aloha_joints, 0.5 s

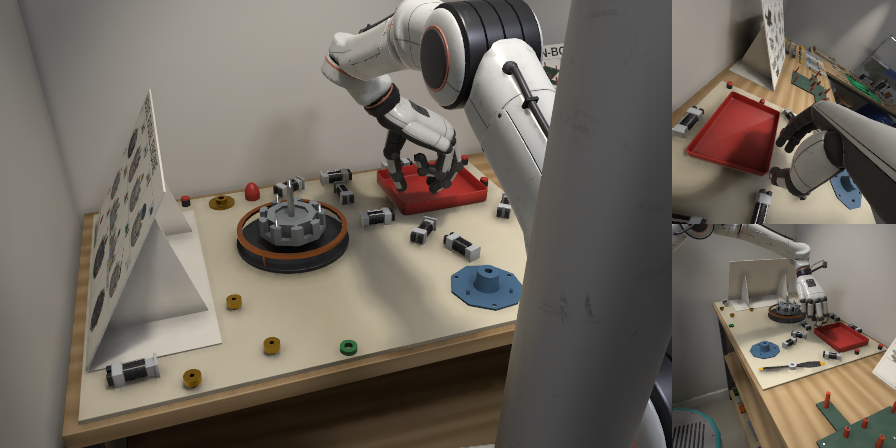R joints -11 55 57 -65 89 90, 802 2 88, 11 0 -99, -1 -100 0, 40, tips 21 36 176, 33 97 178, 9 97 178, -14 57 94, -31 56 84. Torso joints 538. Base. Camera -222 267 628, 85 -9 -52, -11 -99 -2
[-0.193, 0.953, 0.998, -1.136, 1.554, 1.572, 0.29, 0.021, 0.036, 0.176, 0.033, 0.097, 0.178, 0.009, 0.097, 0.178, -0.014, 0.057, 0.094, -0.031, 0.056, 0.084, 0.538, 0.000, 0.000, 0.000]

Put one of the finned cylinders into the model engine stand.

[-0.195, 0.945, 1.008, -1.140, 1.555, 1.576, 0.29, 0.022, 0.036, 0.176, 0.034, 0.097, 0.178, 0.009, 0.097, 0.178, -0.015, 0.057, 0.094, -0.029, 0.056, 0.085, 0.538, 0.078, -0.009, 0.181]
